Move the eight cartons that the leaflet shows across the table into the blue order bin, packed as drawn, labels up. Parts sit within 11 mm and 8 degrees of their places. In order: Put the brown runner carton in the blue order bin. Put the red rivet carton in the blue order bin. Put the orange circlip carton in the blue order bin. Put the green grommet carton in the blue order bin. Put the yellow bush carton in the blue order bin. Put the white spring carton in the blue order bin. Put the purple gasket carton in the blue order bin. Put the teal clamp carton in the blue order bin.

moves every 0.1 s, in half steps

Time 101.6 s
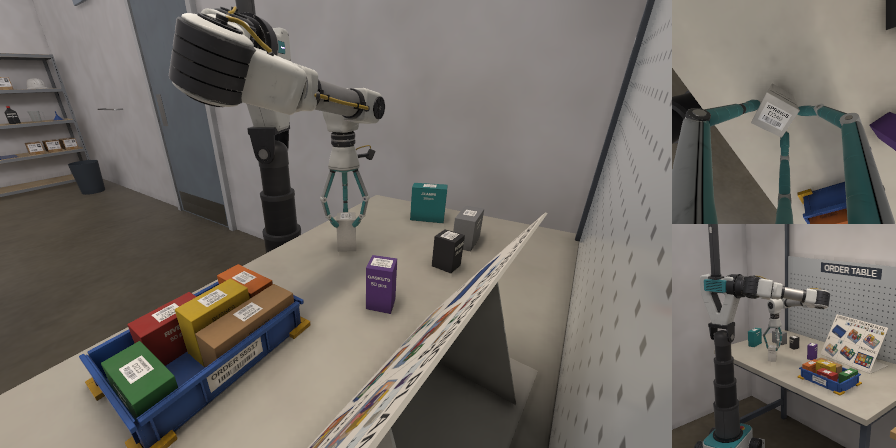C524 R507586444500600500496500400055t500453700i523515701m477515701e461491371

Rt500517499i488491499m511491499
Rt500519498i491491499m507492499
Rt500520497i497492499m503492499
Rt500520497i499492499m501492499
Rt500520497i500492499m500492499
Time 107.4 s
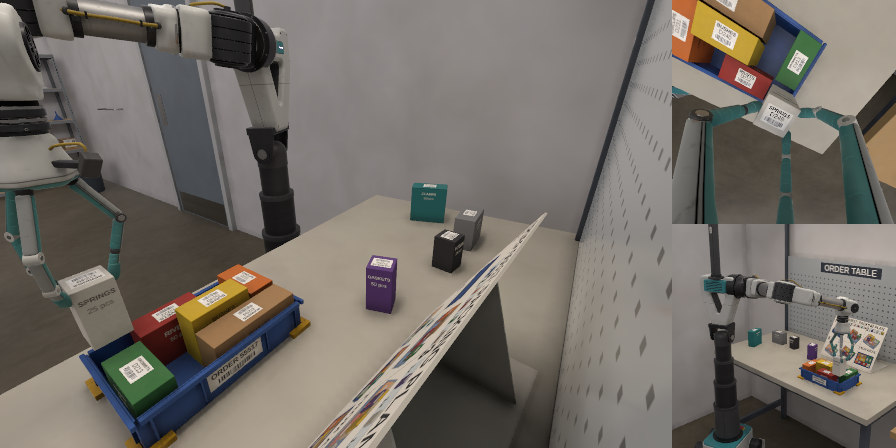C524 R412561338496600497438495422052t500457700i520517702m479517702e363463409

R504496503
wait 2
R504500501
R504506499
R504514499
R504520499
R502530500
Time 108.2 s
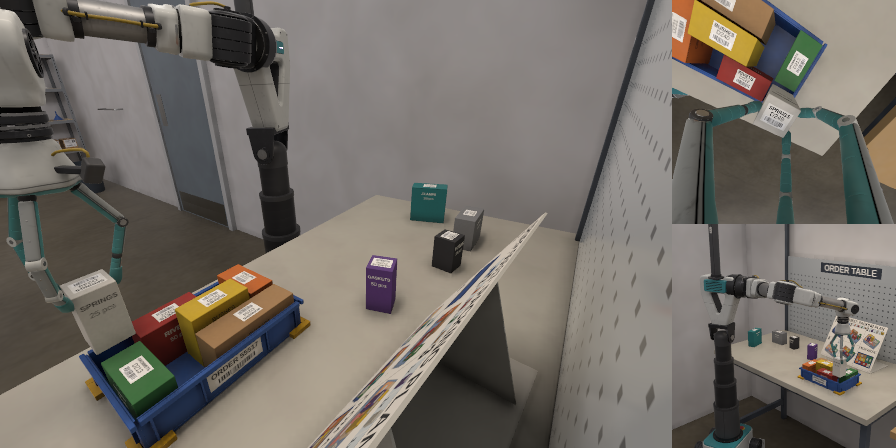C524 R412563337496600497438496421052t500457700i520517702m479517702e363463408

R502542502e506530487
R502556502e506534487
R502564502
R502566502
R504562503
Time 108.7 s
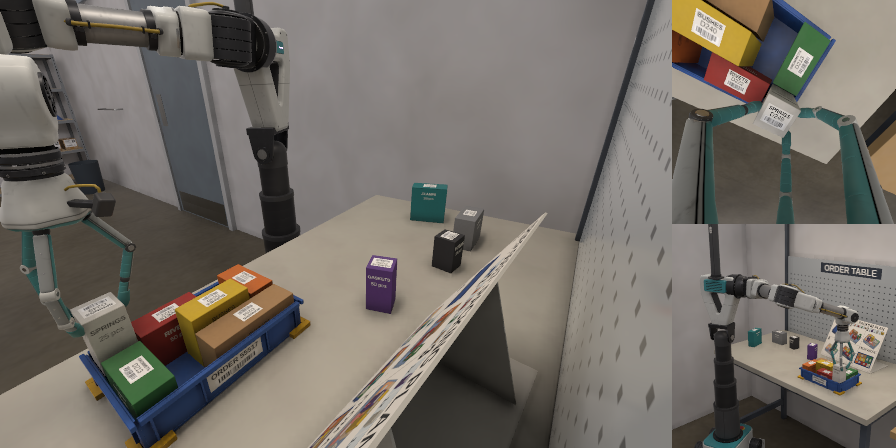C524 R412574337496600497438496421052t500457700i520517702m479517702e364468406

R502554502
R502546502
R502534502
R504524503
R502512502498500500500
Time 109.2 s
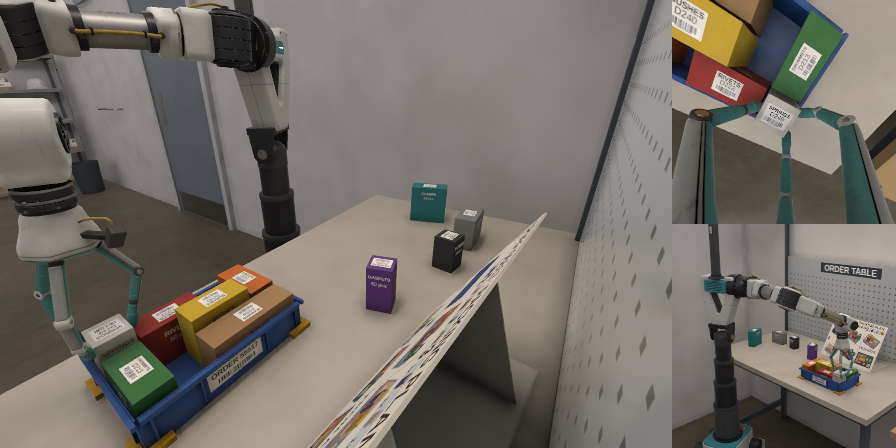C524 R412583337496600497438496421052t500457700i520517702m479517702e366471404

hold
R502500502
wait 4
R500498502
hold
hold
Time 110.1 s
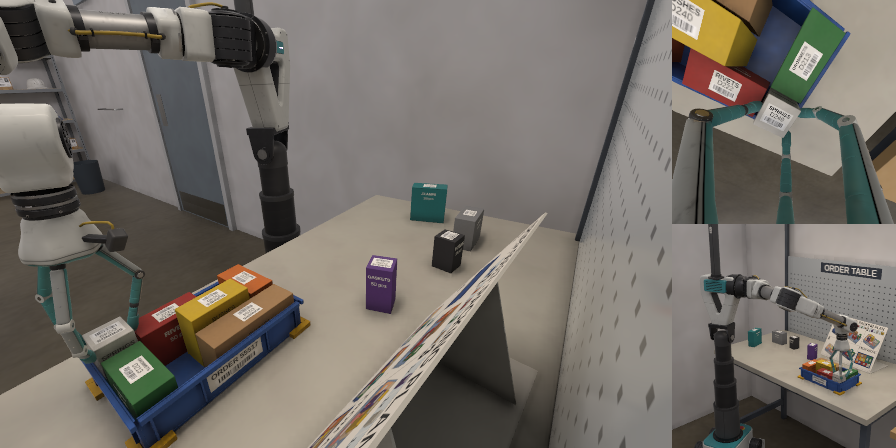C524 R412584337497600497438495421052t500457700i520517702m479517702e366471404

R502498502
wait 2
Rt500479500i514508500m486508500
Ri514508501m486508501
Rt500479500i516509501m485509501
Rt500486499i510507500m490507500
Rt500497499i503501499m497501499
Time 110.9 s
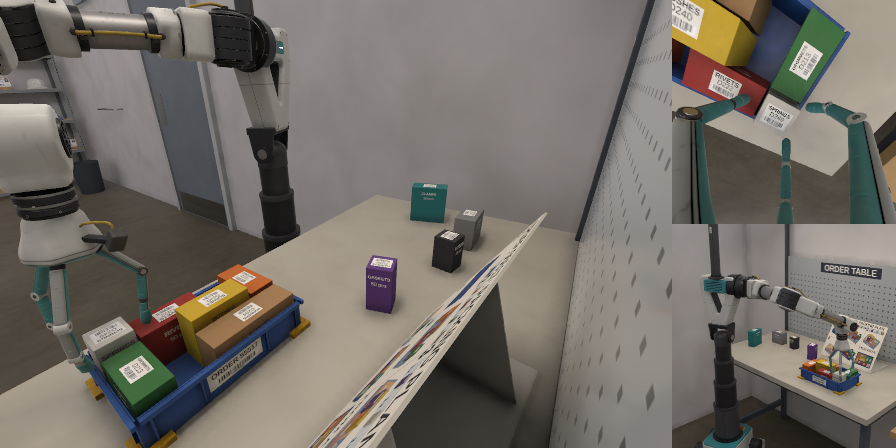C524 R412584337497600497438495422091t500434700i537526703m463526703e366471404

R502498502t500503500i500498499m500498499
Rt500508500i499496498m501496498
Ri501497498m500497498
Rt500503500
Rm499499499
hold
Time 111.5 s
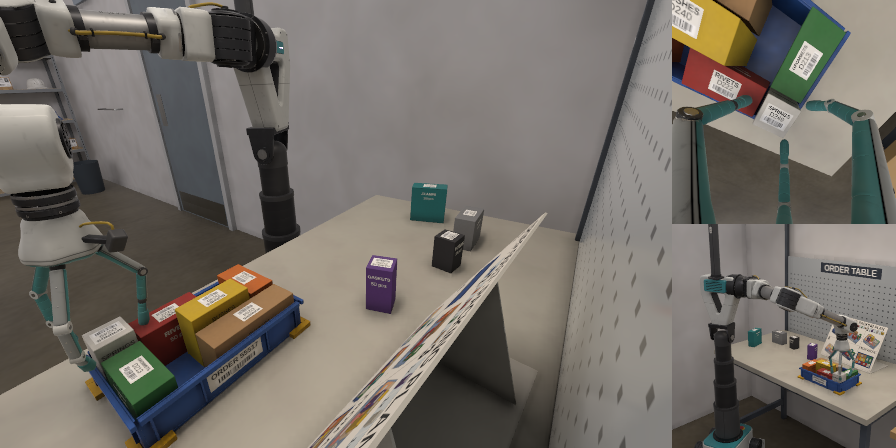C524 R412585337497600497438495422087t500439699i538523700m462522700e366471404

hold
R502482502e503510496
R508466503500498500500
R527448512500494500500
R553442522500484500500
R588450535502468500500
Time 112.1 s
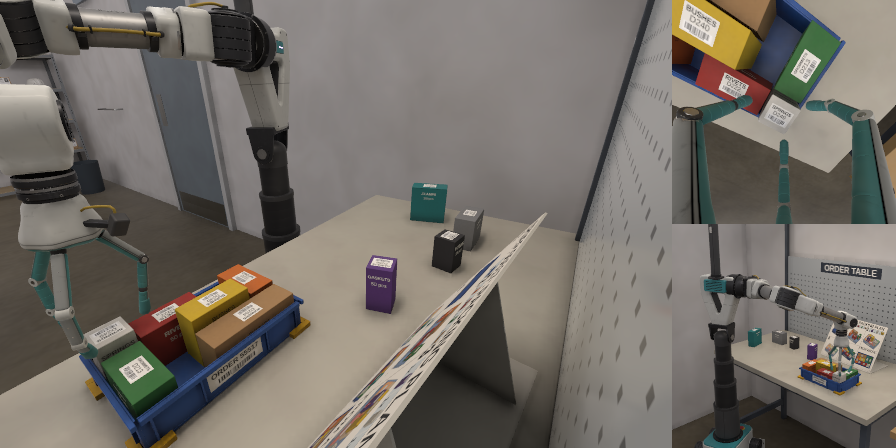C524 R415578338497600496440495420087t500439699i538523700m462522700e365469405

R613462543502454502500e530492464
R630476550502442502500e539500453
R638486553502436502500e549506445
R641492555502434500500e555508439
R643494556502434500500e562510436
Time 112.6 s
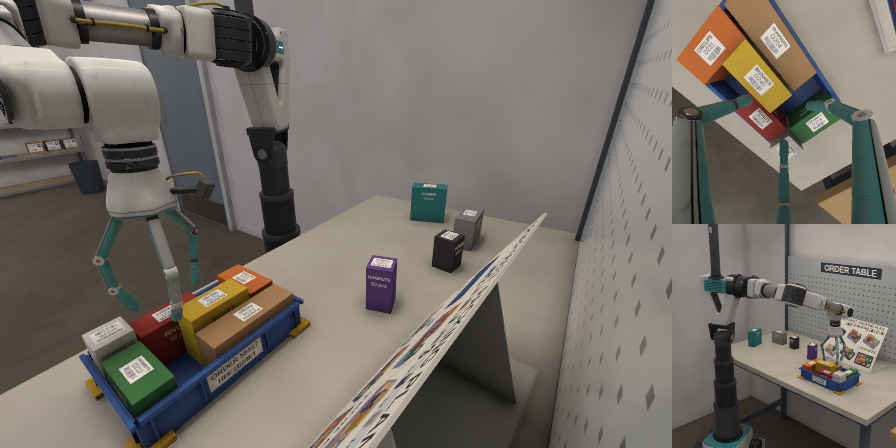C524 R439574347497600496474495404087t500439699i538523700m462522700e372468397

R641496555502434500500e571512434
R641496557502434500500e581516431
R641496557502434500500e587518432
R641496555502434500500
R639496555502434500500
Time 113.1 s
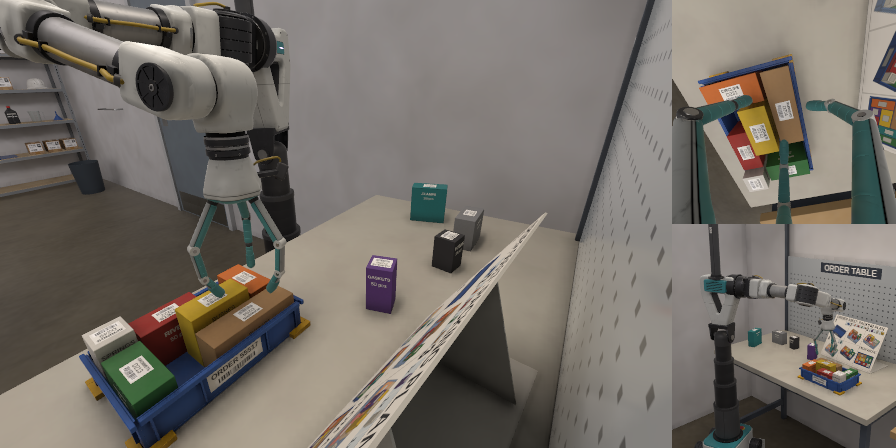C524 R467573358498600496519496402087t500439699i538523700m462522700e388470384

R639496557504434501500
R639496557504434501500
R641498557504434501500
R641498557502434500500
R639498557502434498500
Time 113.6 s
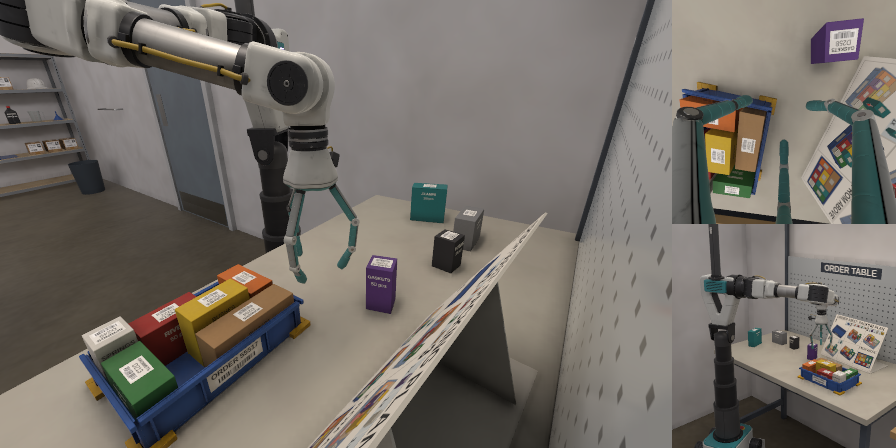C524 R495573369499600498561499421087t500439699i538523700m462522700e411474373

R639500555502434498500
R635502556504436499500e631518473
R626504551502440500500e626514482
R611504545502448498500e611508490
R584506535502458498500
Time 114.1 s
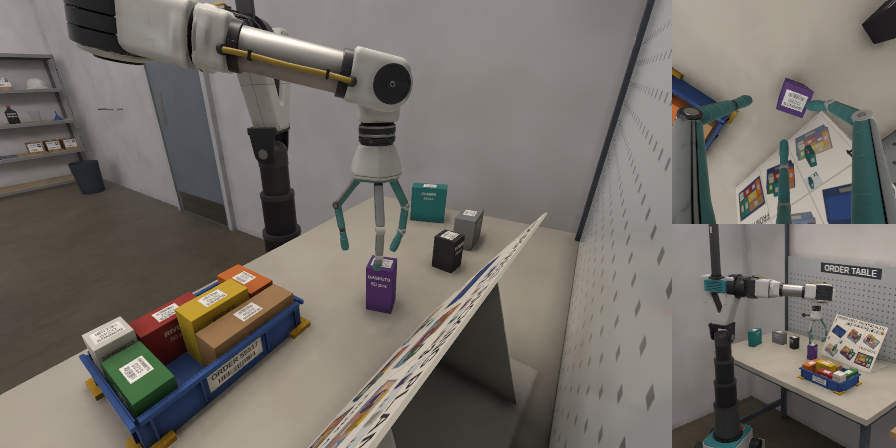C524 R521574379499600499588500453087t500439699i538523700m462522700e437477368

R559508527502470498500
R532506517500482498500
hold
hold
hold
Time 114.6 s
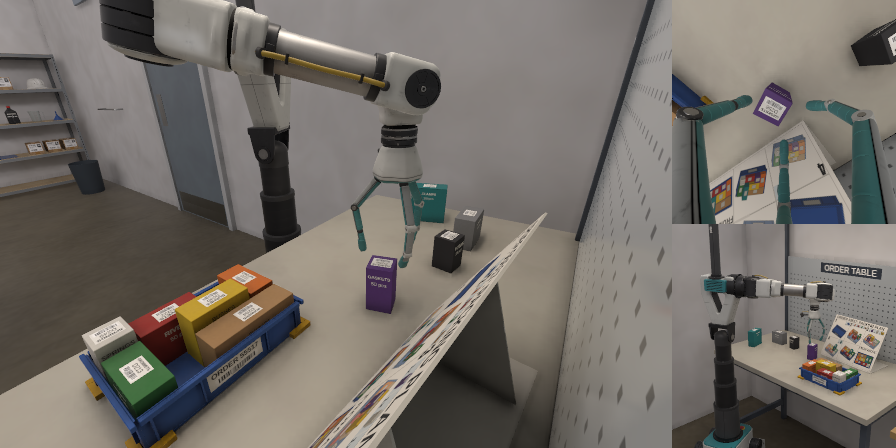C524 R529575382500600500594500466087t500439699i538523700m462522700e445478368

R497498504500500500500
hold
R498504502
R494514501
R492526501
R494538501
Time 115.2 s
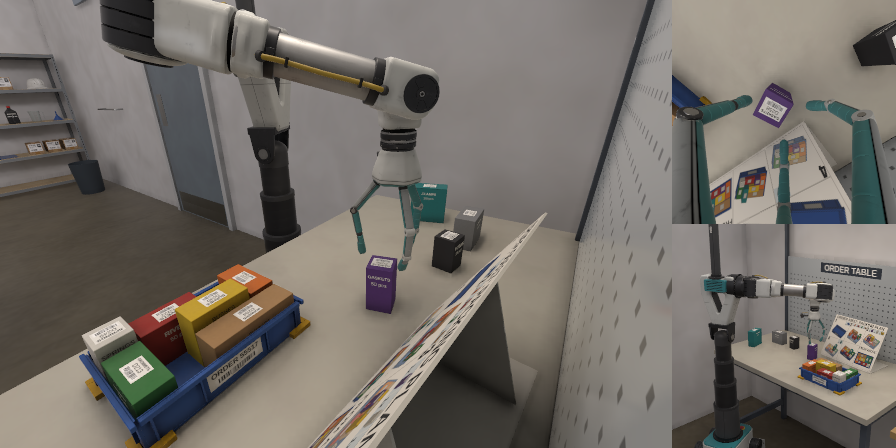C524 R529578382500600500594500466087t500439699i538523700m462522700e445478368

R496540501
R498536502
R498524502
hold
hold
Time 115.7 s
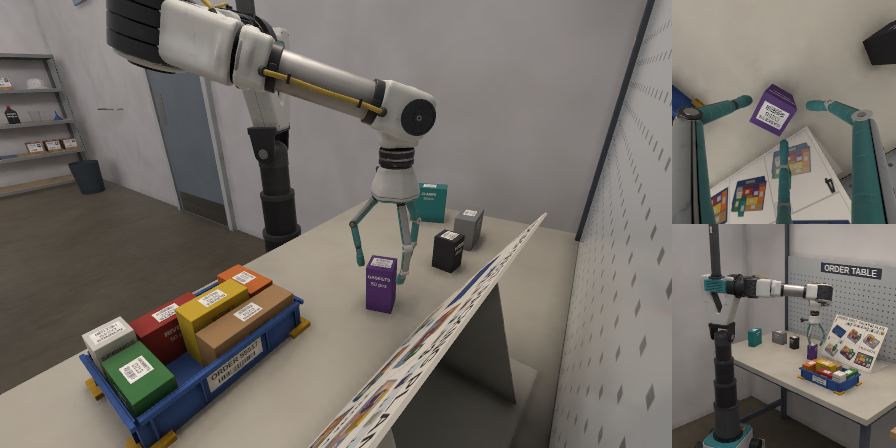C524 R528584382500600500594500466087t500439699i538523700m462522700e446480368

R499500504
hold
hold
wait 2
R495496503
hold
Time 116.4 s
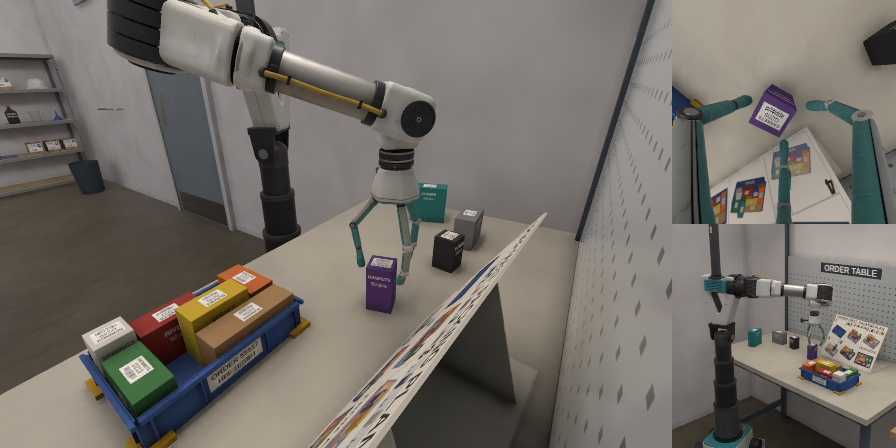C524 R528585382500600500594500466087t500439699i538523700m462522700e446480368

hold
hold
hold
Rt500516500i488492500m512493501
Ri488493501m511493501
Ri488493501m511493501
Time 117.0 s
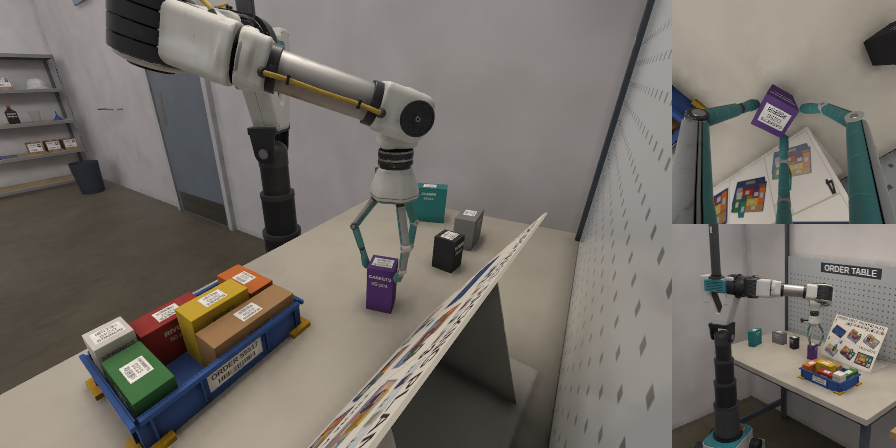C524 R528585382500600500594500466063t500453700i528517700m471517700e446480368

Rt500505500i488493500m512493500
R498496502t500505500i488492499m513493499
Rt500507500m510493499
Rt500511499i498495500m500495500
R497496504t500514499i503496501m494497501
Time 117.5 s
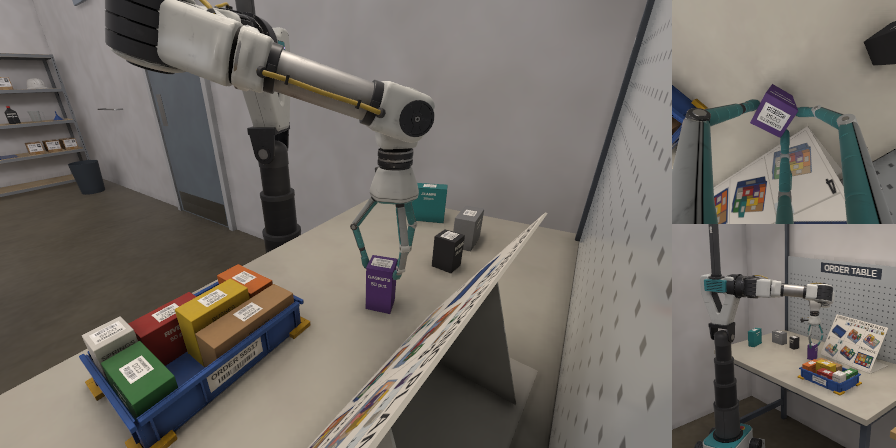C524 R528584382500600500594500466052t500453700i521514701m479514701e446480368

Rt500516498i506496501m492497501
Rt500517498i507495501m492496501
hold
hold
R497482504
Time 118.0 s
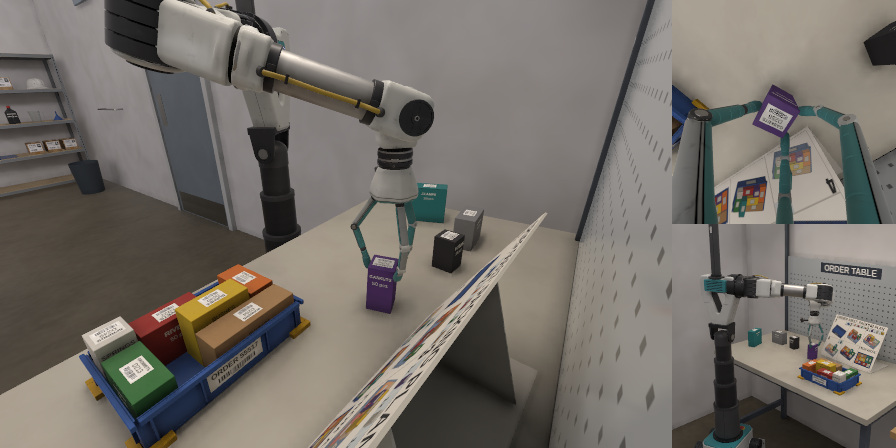C524 R528584382500600500594500466056t500456700i524517703m475517702e446480368

R493464503500504500500
R480448501500516500500
R462442500500534500500
R452448499500552500500
R451458501500566500500
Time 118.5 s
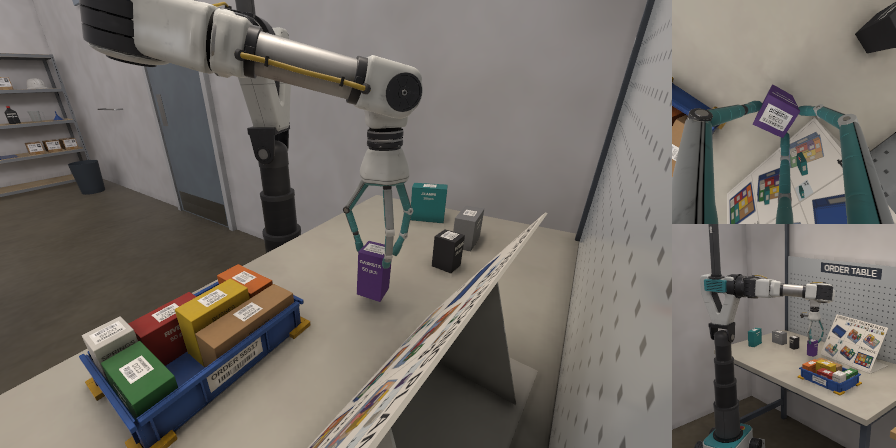C524 R523575381500600500586500449056t500456700i524517703m474517703e439478368

R453468501500574502500
R455474501500578502500
R456476499500580502500
R454476499500580500500
R456478499500580500500
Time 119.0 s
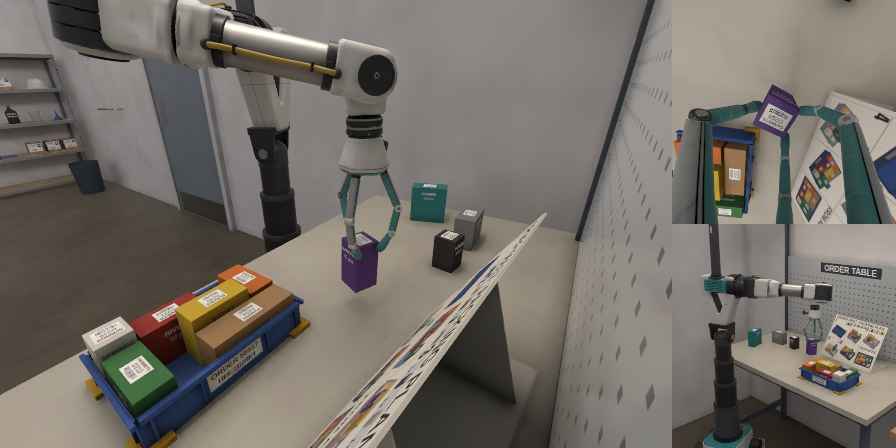C524 R514571381500600500547500412056t500456700i524517703m474517703e430476369

R455478501500578500500
R460480500500570502500
R464482501500560502500
R476488500500542502500
hold
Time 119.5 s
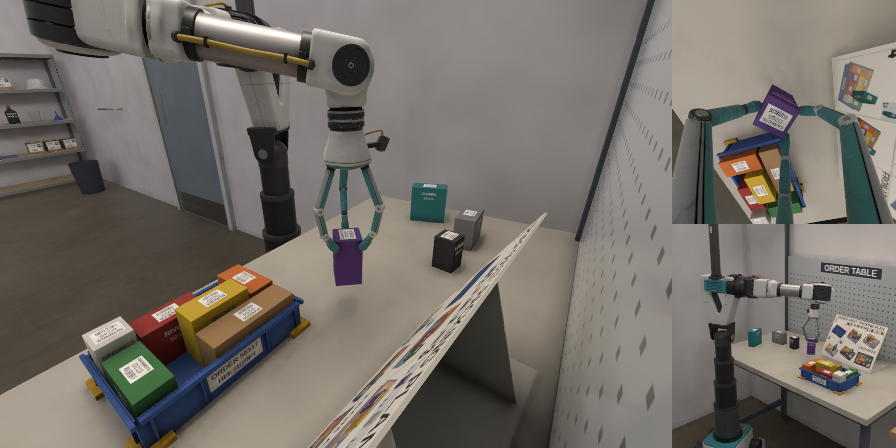C524 R507568380499600500507500400056t500456700i524517703m474517703e422475370

R495494503
R497496504
hold
hold
R488494502500518498500
R478490501500536498500
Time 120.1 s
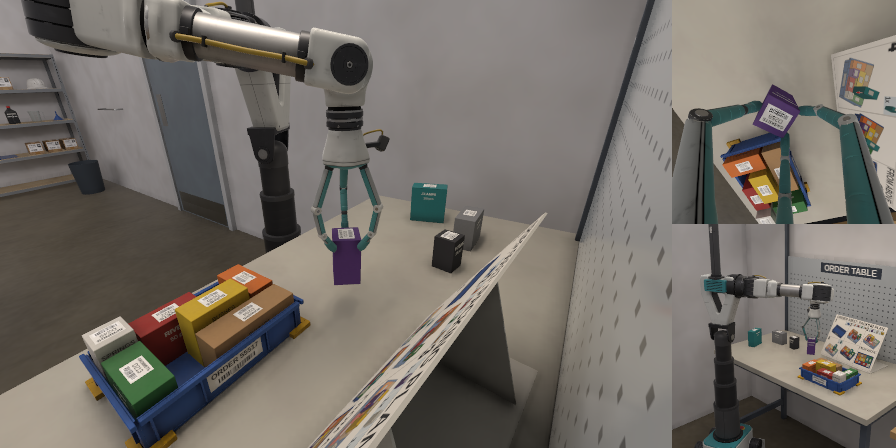C524 R506568380499600500503500400056t500456700i524517703m474517703e421474370

R465484501500556498500e458498510
R457482502500568500500
R455482501502576500500
R454482499502578500500
R453482501502580500500
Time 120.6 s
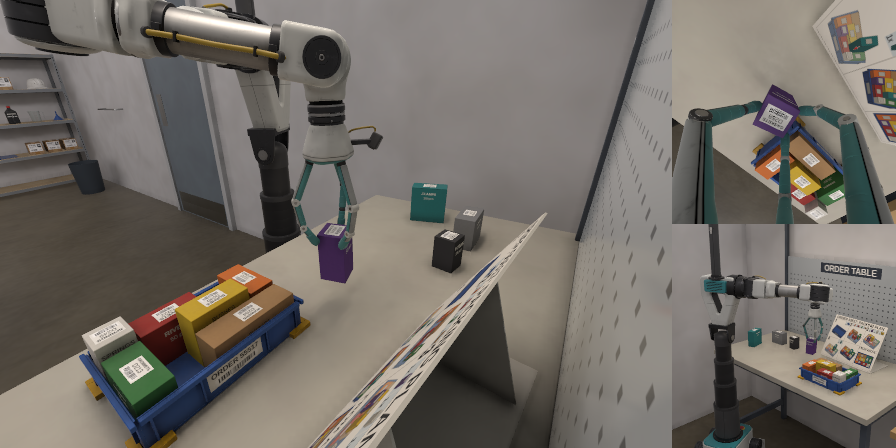C524 R499565380500600501459501409056t500456700i524517703m474517703e412473372

R452482499502580500500
R452480499502580500500e444502520
R451480501502580502500e444506522
R453482501502580502500e448508523
R451482501502580502500
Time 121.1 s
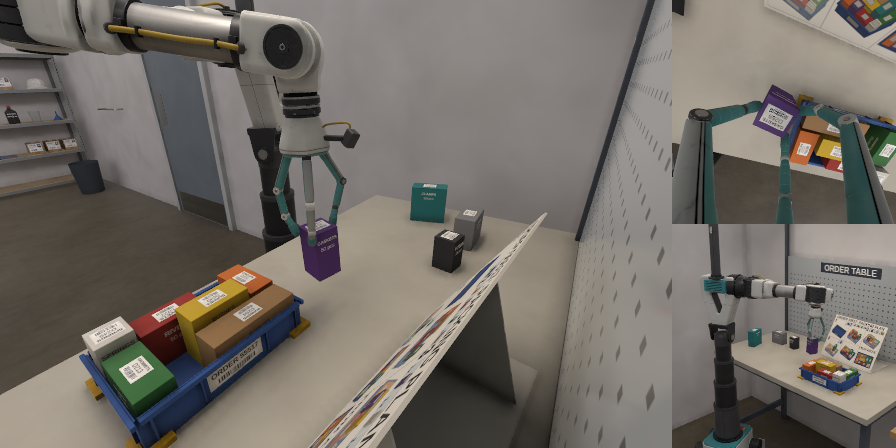C524 R490562379501600502417502444056t500456700i524517703m474517703e402473376

R453482501502578500500
R451482501502578500500
R451482501502580502500
R452482499502580502500e447500531
R454480499502580502500e451502531
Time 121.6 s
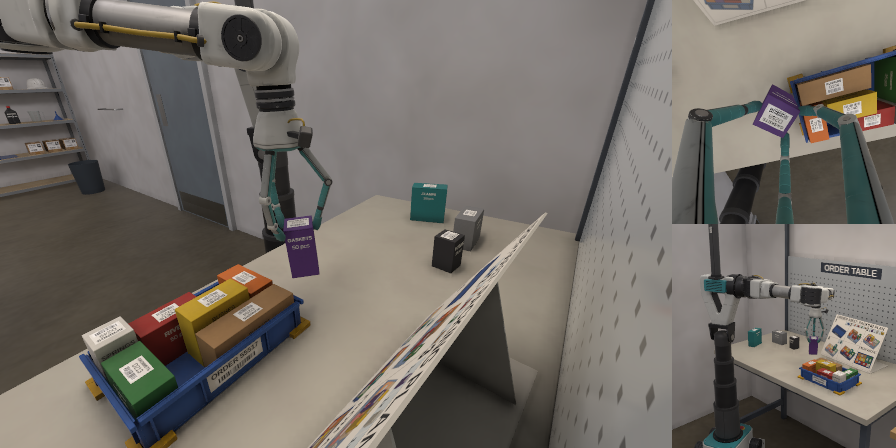C524 R480559379501600503400501495056t500456700i524517703m474517703e392472382

R454482499502580502500e449502533
R453482501502580502500e451498533
R453482501502580502500e450496535
R454482499502580502500e454498536
R454482499502580502500e452500537
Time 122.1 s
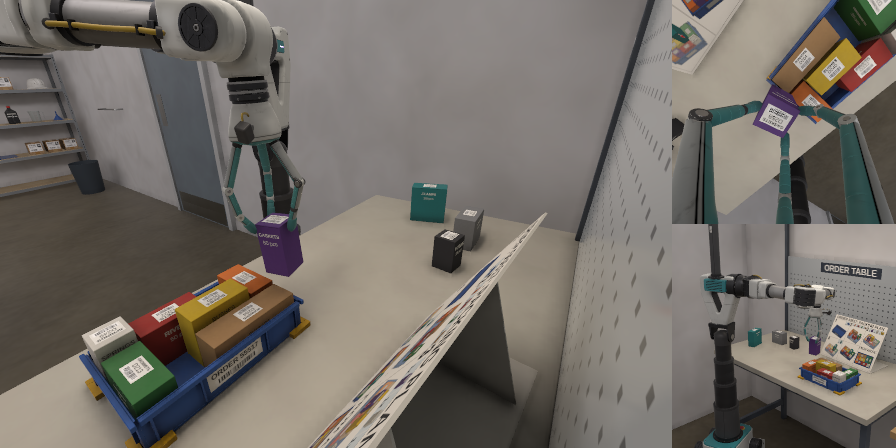C524 R471556378502600503413500549056t500456700i524517703m474517703e382472388

R454484499502580502500
R453484501502580502500
R453484501502580502500
R454484499502580502500e458496540
R452486499502580502500e462498541
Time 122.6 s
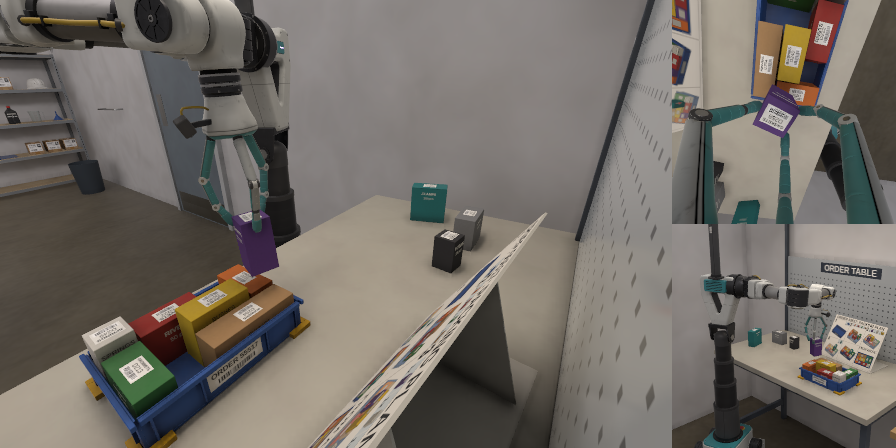C524 R462553377503600503451499587056t500456700i524517703m474517703e373470396

R452488499502580502500e459500542
R452490499502578502500e461498543
R454490499502578502500e468496540
R453492501501580504500e470496538
R454494499503580505500e468496538
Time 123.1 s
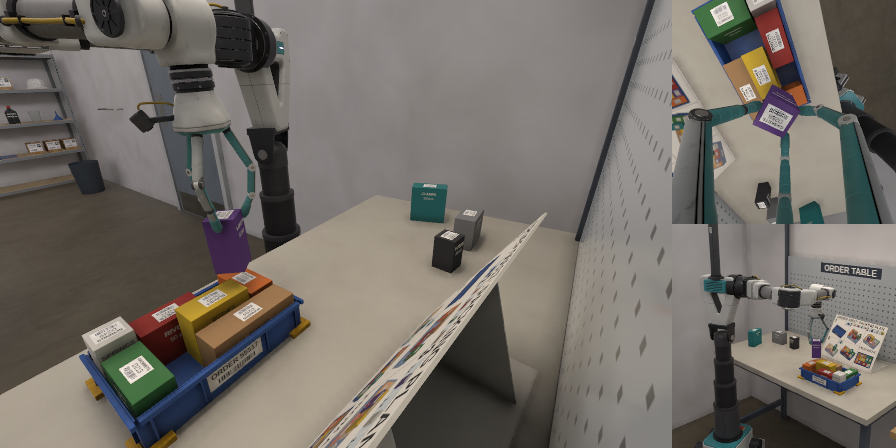C524 R452552377503600503504497600056t500456700i524517703m474517703e366470404

R454500499504580503500e472498538
R458508500502578502500e475500535
R465518501502572502500
R478522501502562502500
R488518500502542502500
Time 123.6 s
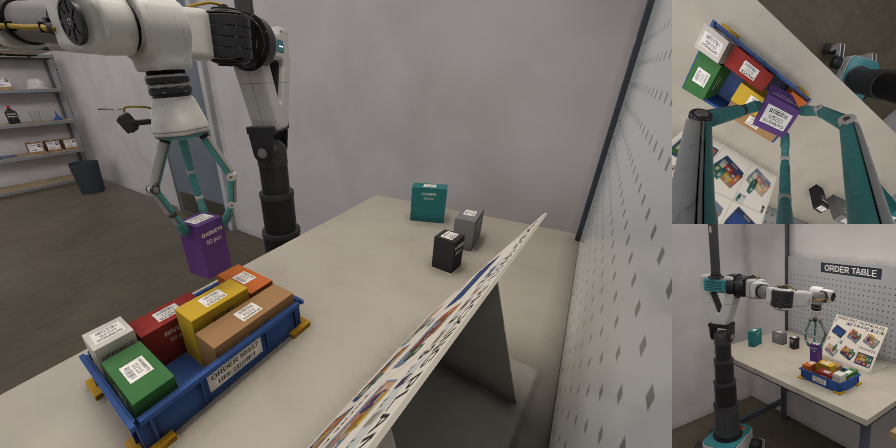C524 R444554376503600503553496585056t500456700i524517703m474517703e361469411

hold
hold
hold
hold
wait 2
R506498503
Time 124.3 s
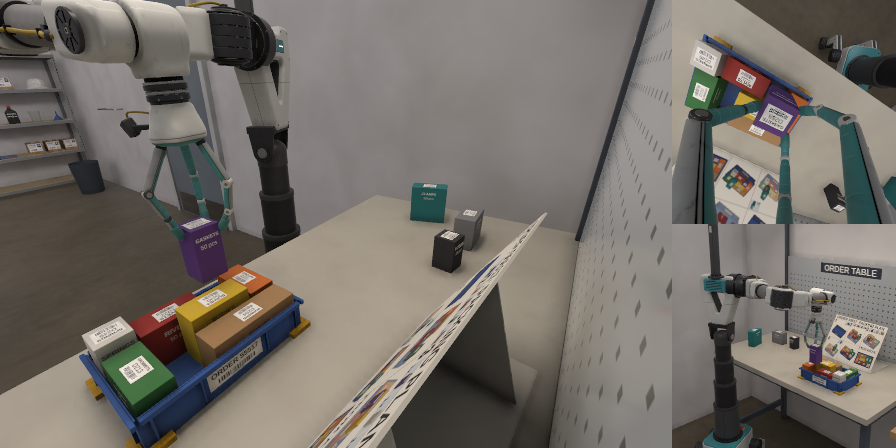C524 R443555376503600503561496579056t500456700i524517703m474517703e361469412

hold
hold
hold
hold
R500500500500502500500
R500506498502502500500
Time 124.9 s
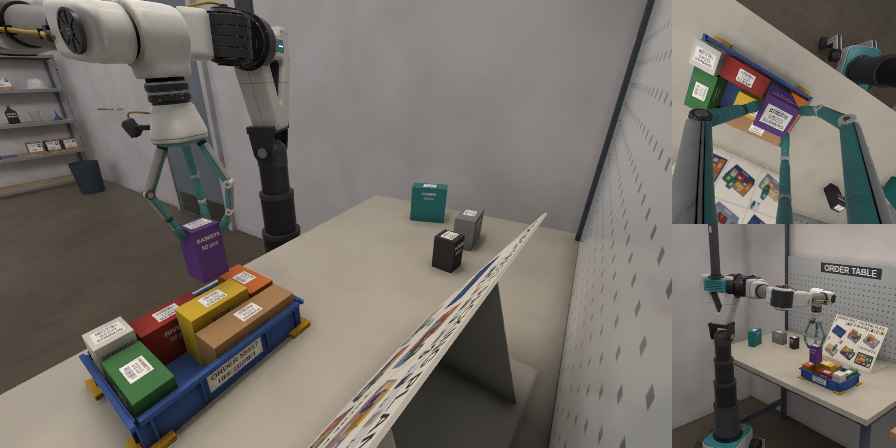C524 R443556376503600503561496579056t500456700i524517703m474517703e361469411

R498514498
R500524500
R502538502e505516493
R502550502e508518489
R502566502e510522485
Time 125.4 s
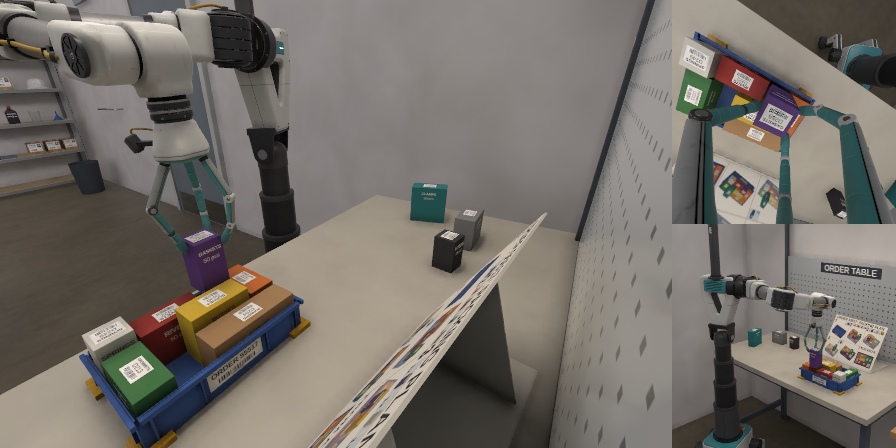C524 R443563376503600504562495578056t500456700i524517703m474517703e362471410

R502576500e511524483
R502582502e513524480
R502578502e513522480
R502566502
R502556502
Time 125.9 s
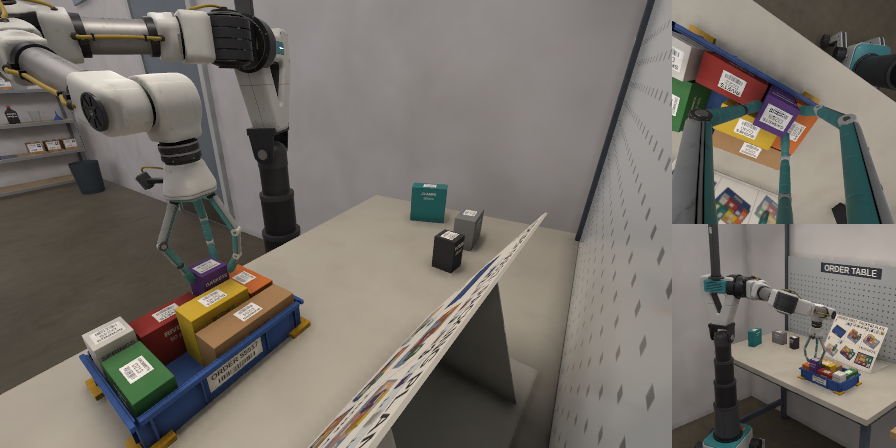C524 R443578376503600504562495578056t500456700i524517703m474517703e364475407

R500542502
R500530502
R502516502e505512495
Re505514497
hold
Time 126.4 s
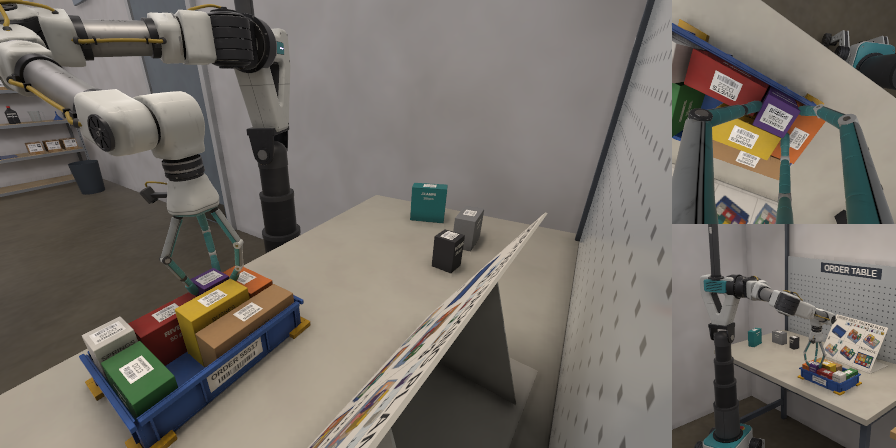C524 R443583376503600504562495578056t500456700i524517703m474517703e365476406

hold
hold
Rt500486500i512507500m489506500
Rt500479500i514508500m486508500
Rt500479500i515509500m485509500
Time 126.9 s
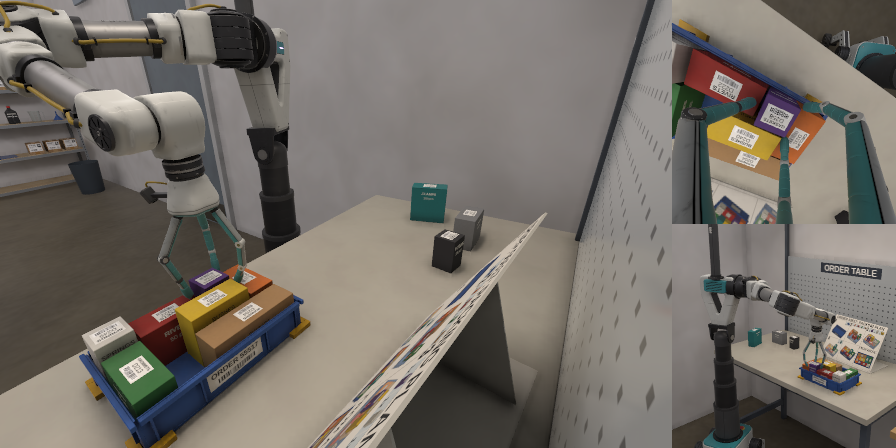C524 R443583376503600504562495578084t500441700i536523703m463523703e365477406

Rt500488500i508505499m493505499
Rt500500499i502500498m499499498
Rt500504500i499497498m503497498
Ri498497498m502497498
hold
Rt500501500
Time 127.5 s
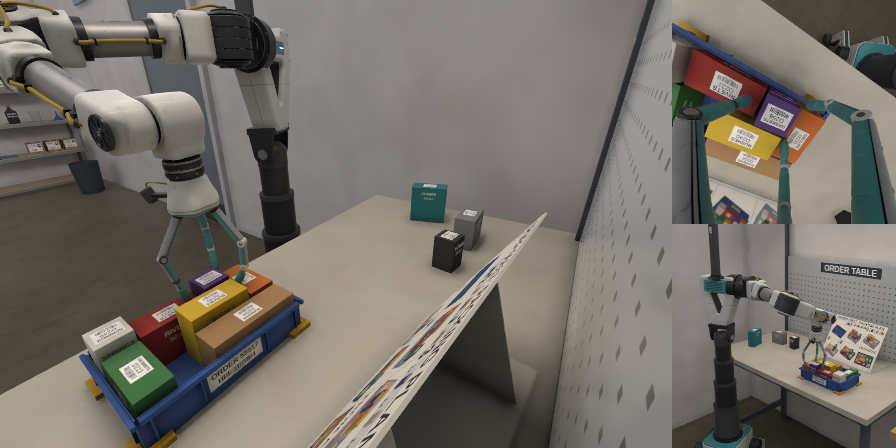C524 R443583376503600504562495578087t500439700i538523700m461522700e365477406

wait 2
R502482502
R505464505500498502500
R522448513500492500500
R547444525500482500500
R575452541500466500500e534498459
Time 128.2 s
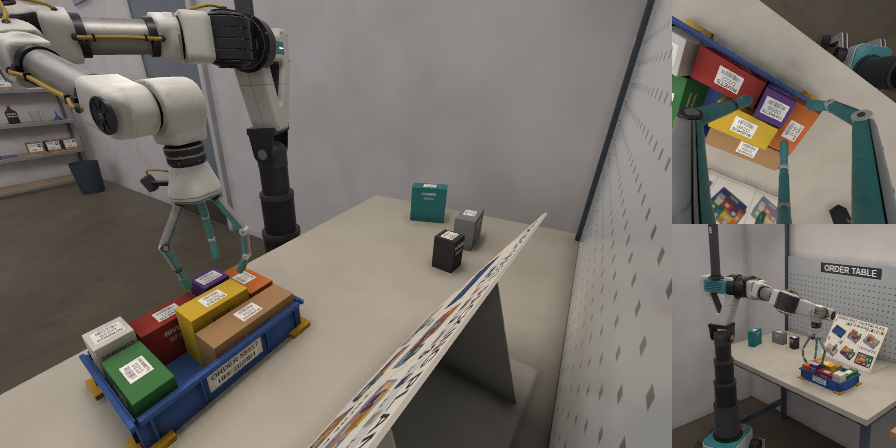C524 R445577377503600504559495581087t500439700i538523700m461522700e365475405

R595464553500448500500e556504436
R610476561502434500500e579508417
R619486568502424500500e597504405
R623492573502420500500e612504401
R624494577502418500500e626508403
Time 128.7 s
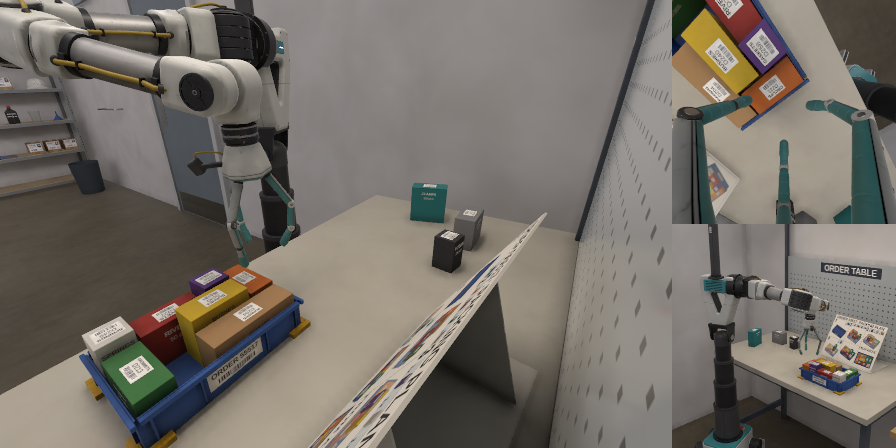C524 R466572388500600505520495598087t500439700i538523700m461522700e380475390

R623494581502418498500
R621494583502418498500
R621496583502418498500
R619496586502418498500
R618496588502418498500
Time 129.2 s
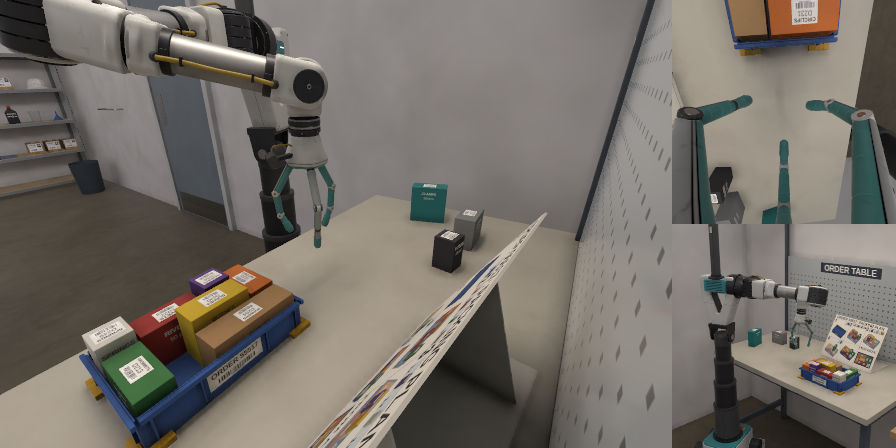C524 R490572404497600506464494593087t500439700i538523700m461522700e411476373

R616496590502418498500
R614496592503418496500
R612496593503418496500e669498489
R609496595503418496500
R607494597501418496500
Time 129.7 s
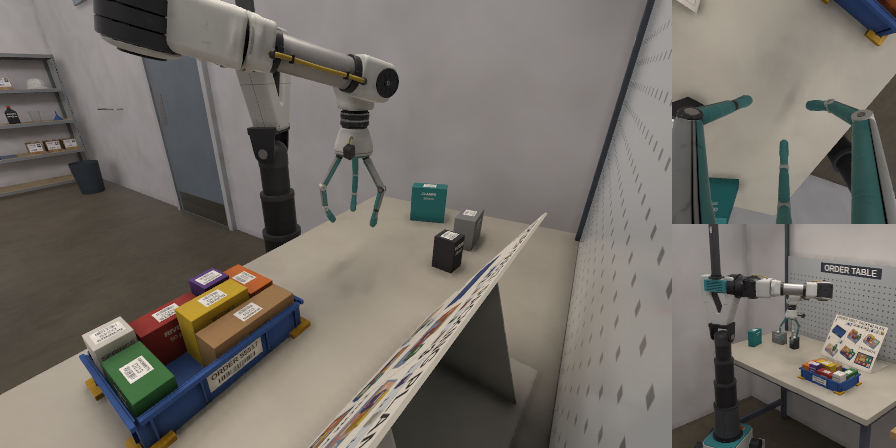C524 R512571422495600505419493559087t500439700i538523700m461522700e448476368

R605494596501420496500
R605494598501420496500
R602496600503418496500e649496546
R602496604503418496500e643498556
R600496604503418496500e634498562
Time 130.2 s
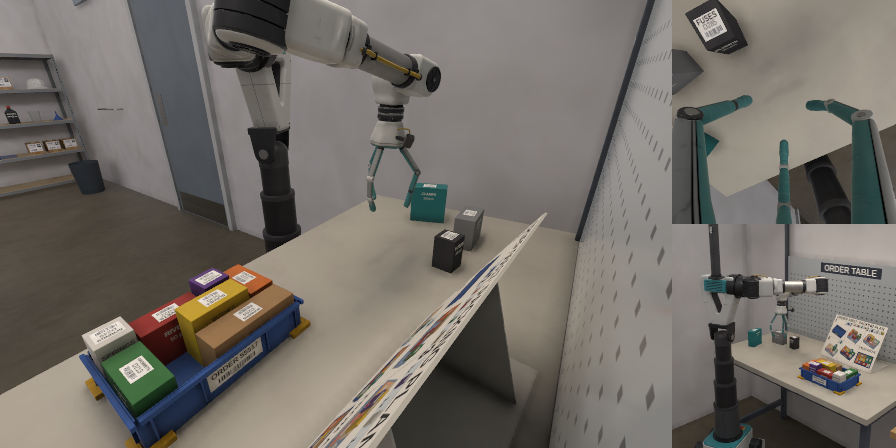C524 R533571441494600503400494506087t500439700i538523700m461522700e481475376

R600496606501418496500
R597496607501418494500
R595496609501418494500
R593496611503420494500
R591498611503420496500
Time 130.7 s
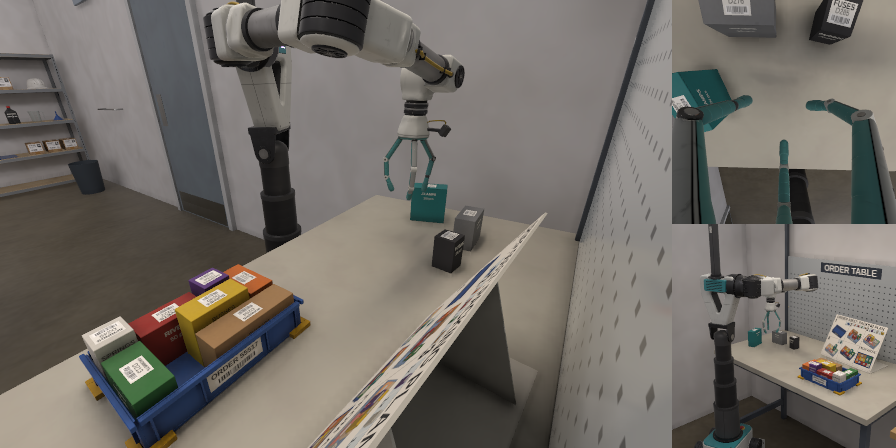C524 R553571462495600500413496452087t500439700i538523700m461522700e506476392

R590498612503418494500
R588500612501418494500e584506599
R581502607501422494500e574508598
R572506598501430494500e563508592
R555510577501444496500
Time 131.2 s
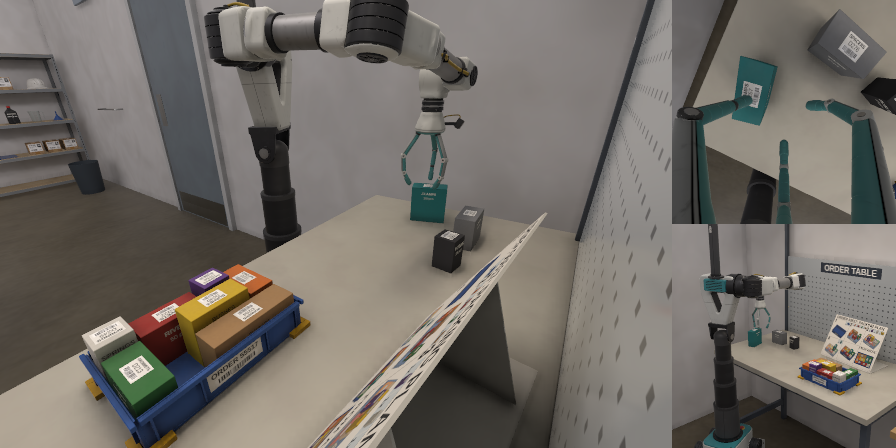C524 R571571483497600499450498413087t500439700i538523700m461522700e523478413

R538510556501460496500
R521508533501476496500
hold
hold
hold
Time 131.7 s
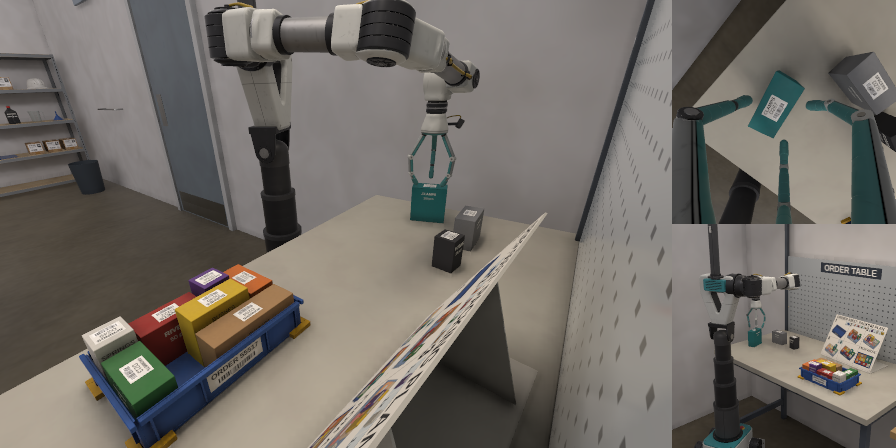C524 R576573490499600499467499406087t500439700i538523700m461522700e527479420

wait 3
R496498501
hold
R495498503
hold
hold
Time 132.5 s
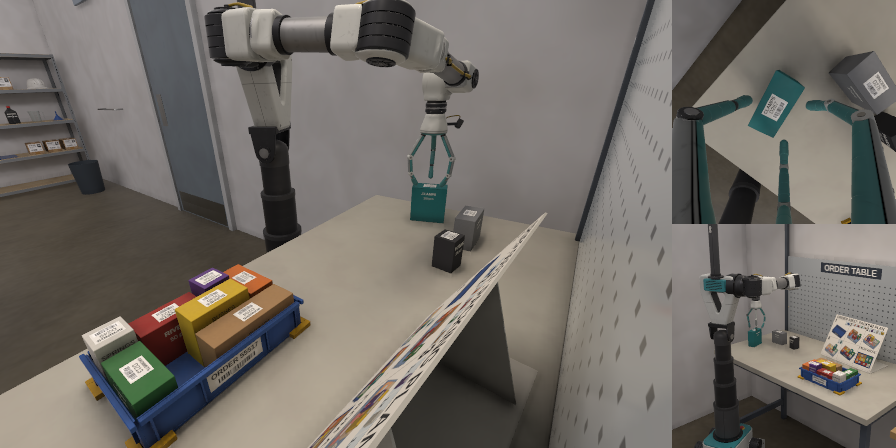C524 R576573490500600499467499406087t500439700i538523700m461522700e527479419

R500506502
R502516500500500498500
R502528500
R502534500
R500532502
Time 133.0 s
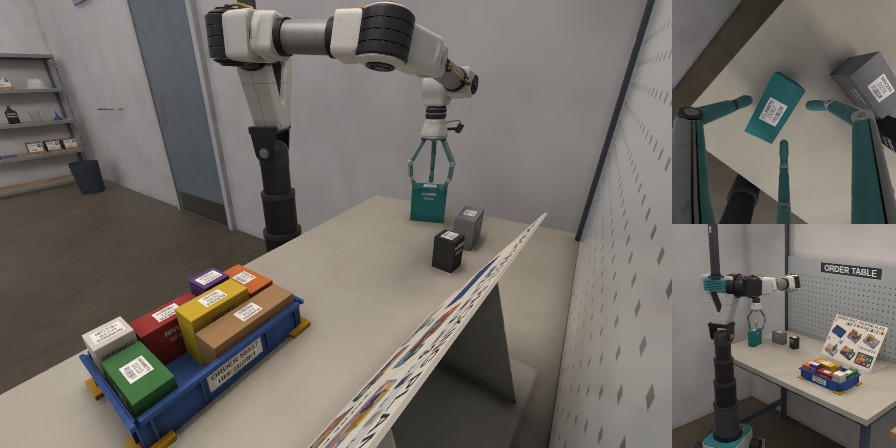C524 R576578490500600500467500406087t500439700i538523700m461522700e527481420

R498524502
R497514504
hold
hold
hold
hold
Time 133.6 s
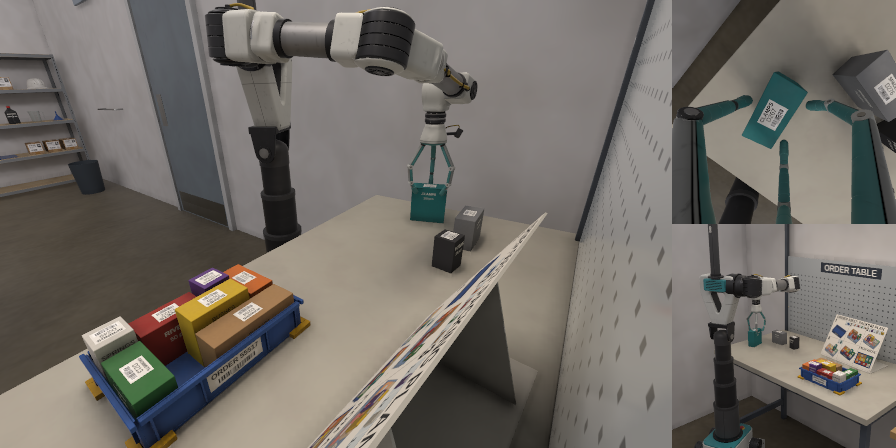C524 R576580490500600500467500406087t500439700i538523700m461522700e527483420

Rt500516500i487492500m513493500
Ri488493501m512493501
Ri488493501m512493501
Rt500508500i488493500m512493500
Rt500509500i487492499m513492499
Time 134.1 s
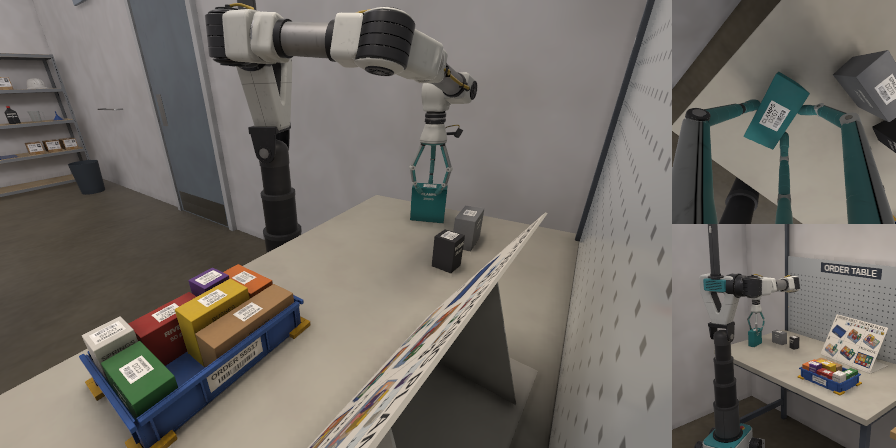C524 R576580490500600500467500406055t500452700i523515701m477515701e527483420

Rt500512499i486491497m513491498
Rt500515499i486488496m513489497
Rt500518497i486485494m514487495
Rt500519497i487483494
Rt500521498i488482494
Rt500520498i489480494m510488496
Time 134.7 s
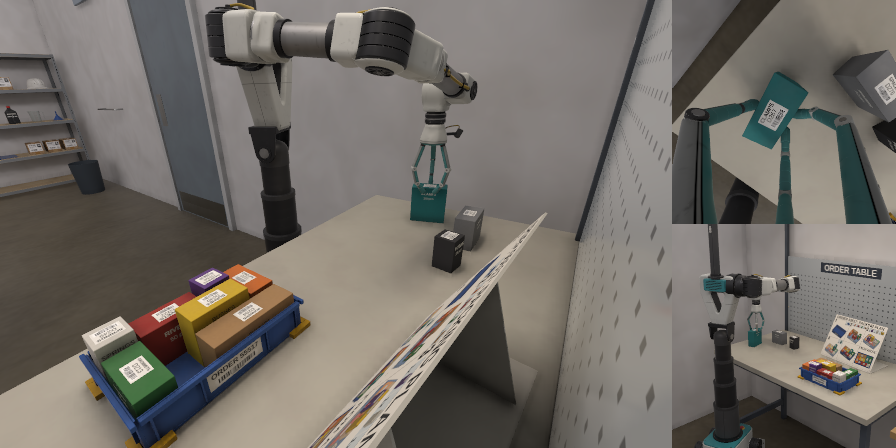C524 R576580490500600500467500406045t500451700i516511700m485512700e527483420

hold
hold
R498482502
R494466497
R479450481
R459442460
